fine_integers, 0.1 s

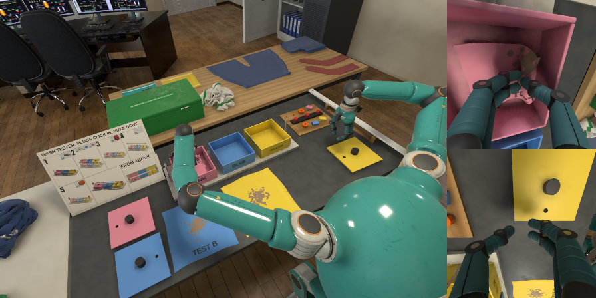R 430 -251 108, -1 0 -100, -100 0 1, 22, tips 0 -20 146, 12 19 147, -12 19 146. L 661 406 58, 26 0 -97, 97 -1 26, 0, tips 0 7 143, 12 -8 145, -12 -8 145. Base. Camera -79 500 850, 66 -24 -71, -42 -90 -9
42960,-25113,10790,22147,-22174,-120,2228,0,-2038,14552,1151,1921,14665,-1152,1881,14623,66134,40626,5798,20865,20769,2816,0,0,655,14289,1152,-784,14466,-1151,-758,14531,0,0,0

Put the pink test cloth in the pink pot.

42962,-25118,10783,22147,-22174,-120,2218,0,-2044,14527,1152,1885,14654,-1151,1950,14682,65907,40589,5869,20863,20759,2815,2109,0,1956,14556,1151,-1818,14680,-1151,-1750,14639,0,0,0
